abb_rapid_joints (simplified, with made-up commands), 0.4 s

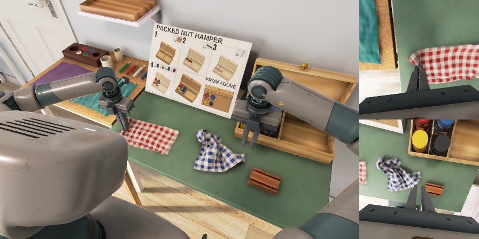R joints 85 43 -77 119 -89 100 -101, 526 -199 918, 0 0 -100, -8 -100 0, 14. L joints 70 55 -75 111 80 -90 54, 551 312 798, 0 -3 -100, 0 -100 3, 3. Torso joints 624. Base. Camera 28 -169 1569, 61 26 -75, 33 -94 -5
T_ROB_R: MoveAbsJ [85.5,43.4,-77.3,118.5,-88.6,99.9,-100.8], v10, fine, tool0;
T_ROB_R: g_MoveTo 13.8;
T_ROB_L: MoveAbsJ [69.7,55.5,-75.4,111.5,79.5,-90.4,54.1], v10, fine, tool0;
T_ROB_L: g_MoveTo 2.6;
Set_torso [623.9];
Set_base [0.0,0.0,0.0];

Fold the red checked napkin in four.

T_ROB_R: MoveAbsJ [85.4,43.5,-77.4,118.6,-88.7,99.8,-100.7], v10, fine, tool0;
T_ROB_L: MoveAbsJ [77.1,49.8,-74.2,114.4,84.6,-98.7,62.0], v200, fine, tool0;
T_ROB_L: g_MoveTo 0.0;
Set_torso [625.1];
